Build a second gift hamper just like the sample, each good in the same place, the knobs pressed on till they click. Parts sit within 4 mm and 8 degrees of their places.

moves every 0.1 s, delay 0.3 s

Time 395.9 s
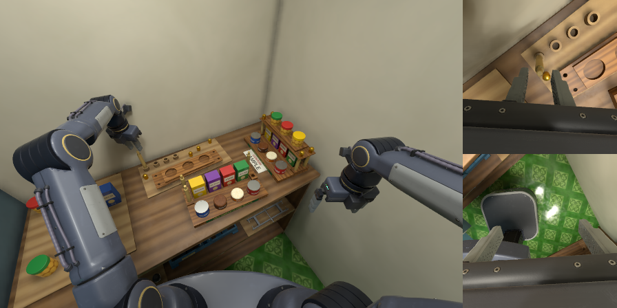C546 R574628319500600500600500500110e584540247 L396645398503599514598500482032e414570316 E501546

hold
L500503499
L500508499
L500516499
L500521499
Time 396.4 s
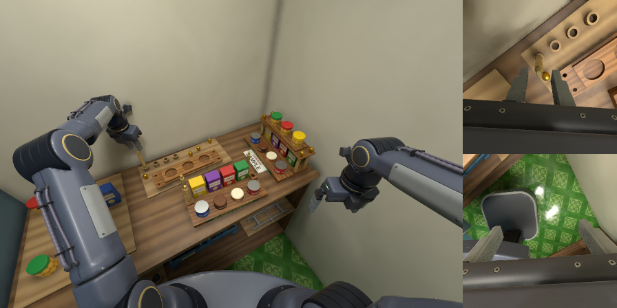C546 R574628319500600500600500500110e584540247 L396645398503599514598500482032e414570316 E501546

L500521499
L500517499
L500509499
hold
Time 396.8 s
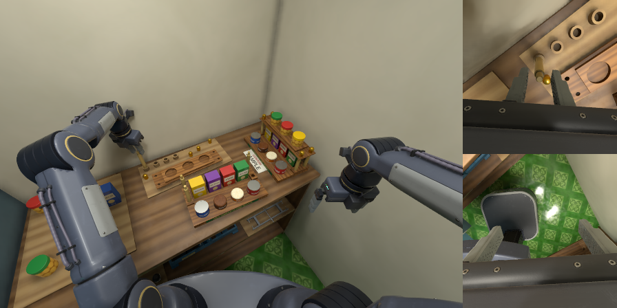C546 R574628319500600500600500500110e584540247 L396653398503599513598500482032e413571317 E501546

hold
L501499499500500500468
hold
hold
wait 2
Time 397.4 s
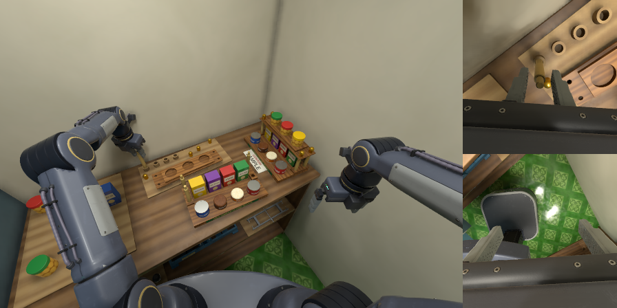C546 R574628319500600500600500500110e584540247 L396656398503599514598500482032e413573318 E501546

hold
hold
hold
L500489499
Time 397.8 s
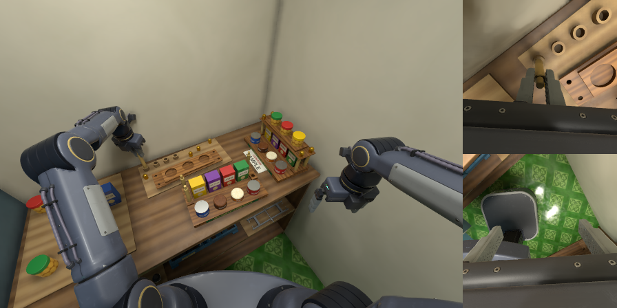C546 R574628319500600500600500500110e584540247 L396656398503599513598500482014e413573318 E501546

L500478499
L503463499500502500500
L509455498500504500500
L526461496500505500500
L544477494500505500500
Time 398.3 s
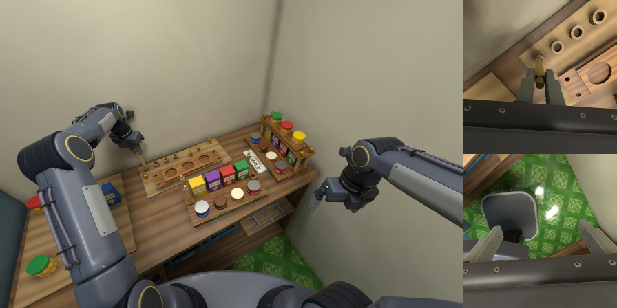C546 R574628319500600500600500500110e584540247 L396651398503599513598500482014e413572317 E501546

L557487493500506500500
L558491493500506500500
L559493493500506500500
L557493493500505500500
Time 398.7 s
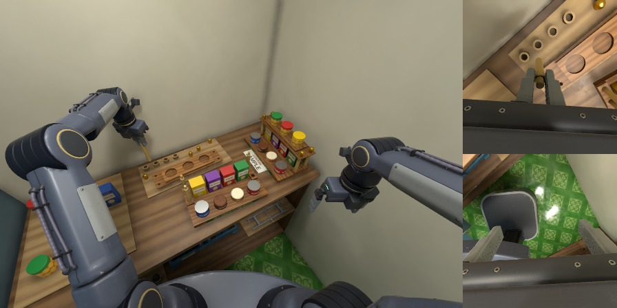C546 R574628319500600500600500500110e584540247 L409637397504599513597500475014e418564314 E501546

L557493492500505500500
L558493492500506500500
L557493493500506499500e516496501
L558493493500506499500e517498503
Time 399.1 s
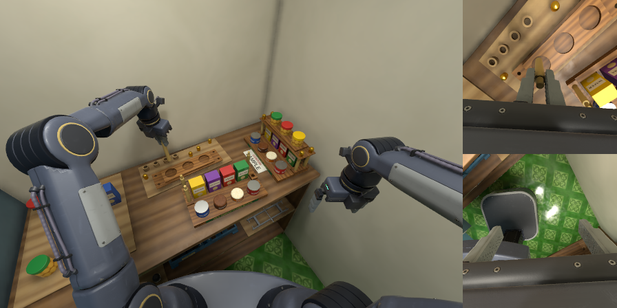C546 R574628319500600500600500500110e584540247 L434634395504599513594500467014e426557311 E501546

L557493493500505500500e520498504
L559493493500505500500
L558493493500506500500
L558493493500506499500
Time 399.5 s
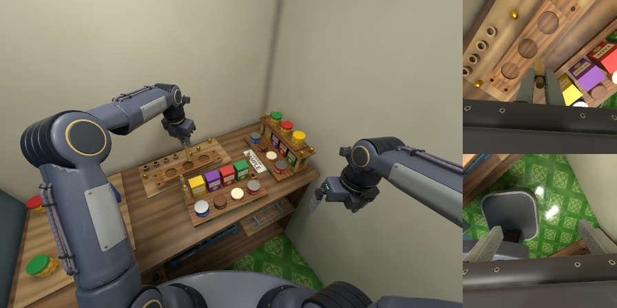C546 R574628319500600500600500500110e584540247 L458632392506599513591500459014e433555311 E501546

L556493493500506499500
L557493492500505500500
L558493493500505500500
L558493493500506500500
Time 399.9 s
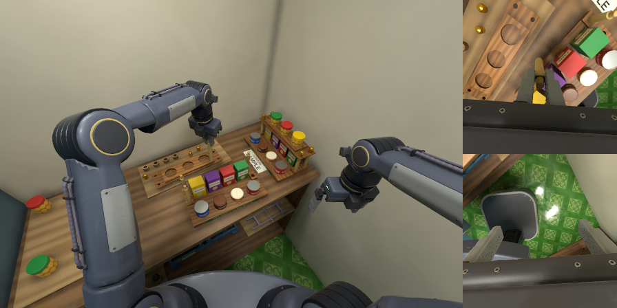C546 R574628319500600500600500500110e584540247 L482629390507599512588500452014e443554313 E501546

L557494493500506499500
L556496493501506499500
L550510493501505500500
L540527494500505500500
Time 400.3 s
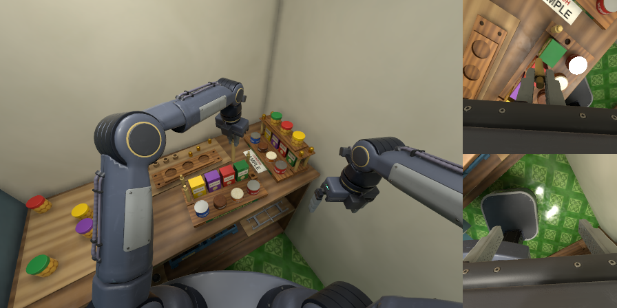C546 R574628319500600500600500500110e584540247 L506627387507599511584500445014e456557316 E501546

L522542497500505500500
L508548499500505499500
L500540499500504499500
L498527499
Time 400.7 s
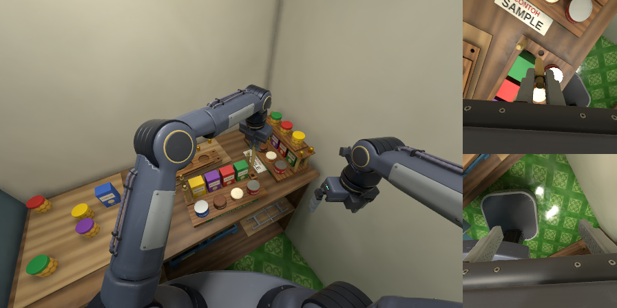C546 R574628319500600500600500500110e584540247 L525633385508599510579500439014e469563319 E501546

L499512499501501500500
hold
L499499499
hold
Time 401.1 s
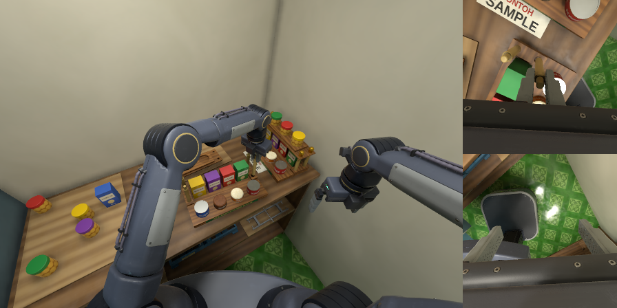C546 R574628319500600500600500500110e584540246 L526649385509599510576499435014e471568323 E501546

hold
hold
L498499499
hold
L498499499
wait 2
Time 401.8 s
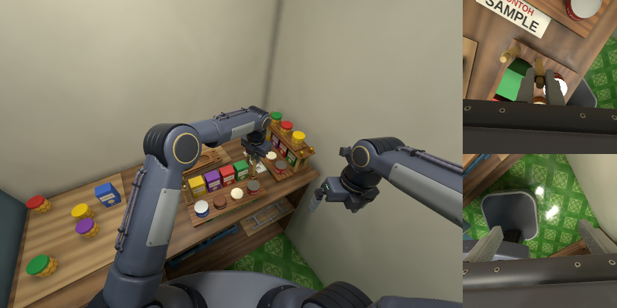C546 R574628319500600500600500500110e584540247 L526649385509599511576500435014e471568323 E501546

hold
L499501499
L499503499
L498504499
L498505499
L499505499
L499506499
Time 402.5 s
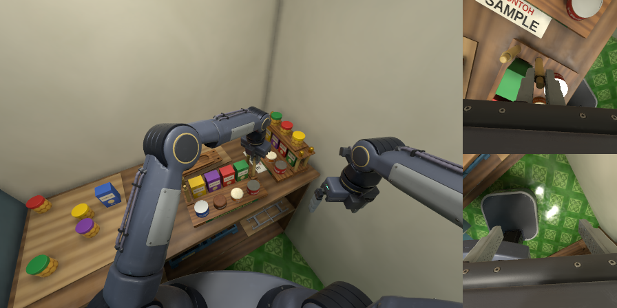C546 R574628319500600500600500500110e584540247 L526650385509599511576500435014e471568323 E501546

L499505499
L499505499
L499505499
L499505499
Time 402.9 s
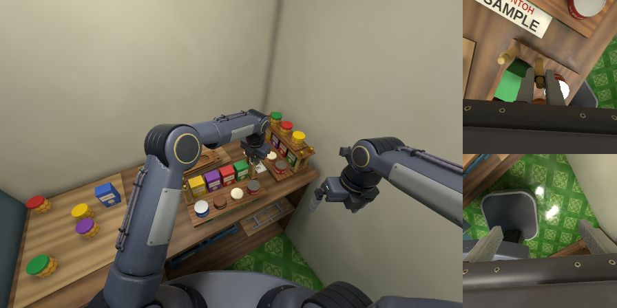C546 R574628319500600500600500500110e584540247 L526652385509599511576500435014e471569323 E501546

L499504499
L499503499
L499502499
hold
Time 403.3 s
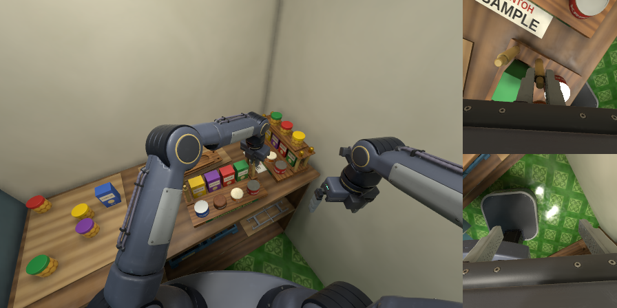C546 R574628319500600500600500500110e584540247 L526655385509599511576500435014e471570324 E501546

hold
L499500499500500500510
hold
hold
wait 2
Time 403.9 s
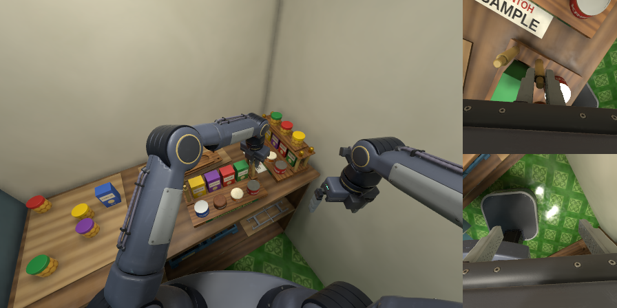C546 R574628319500600500600500500110e584540247 L526656385509599511576500435014e471570324 E501546

hold
L499494499
L499486499
L498474499500501500500
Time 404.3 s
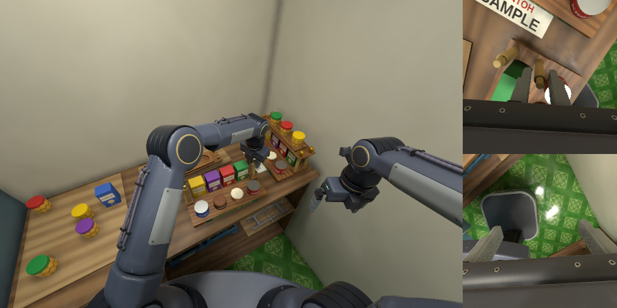C546 R574628319500600500600500500110e584540247 L526656385509599510576500435024e471570324 E501546

L495461500499503501500
L484464502499504501500
L465486505499505502500
L449505508498505502540
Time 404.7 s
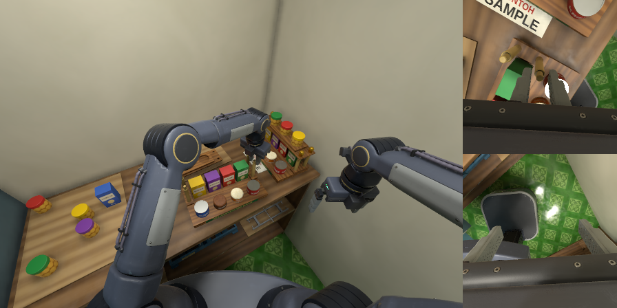C546 R574628319500600500600500500110e584540246 L525648385509599510575500434024e470568323 E501546

L444515509498505502540
L447516508498505502540
L447516507499506502540
L447515508499505502540
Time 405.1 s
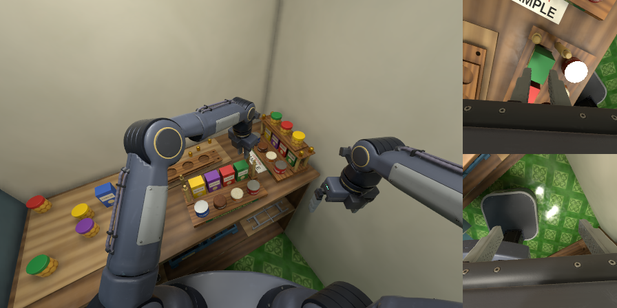C546 R574628319500600500600500500110e584540247 L510644388507599507571500429024e463565322 E501546

L446516509499505502540
L447516509498505502540
L445516509498505502540
L446516508499505502528
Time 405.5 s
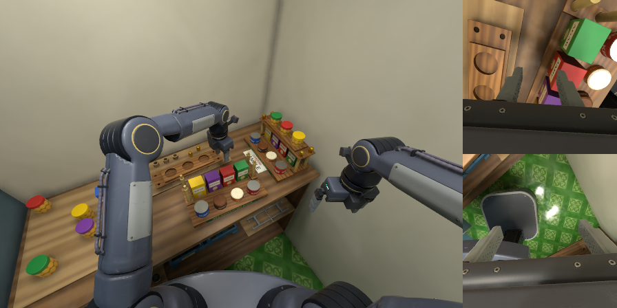C546 R574628319500600500600500500110e584540247 L488651391505600505565501424056e451565324 E501546

L446516508499506502500
L449518508499506502500
L454522508499505502500
L464524505499504501500e483519508
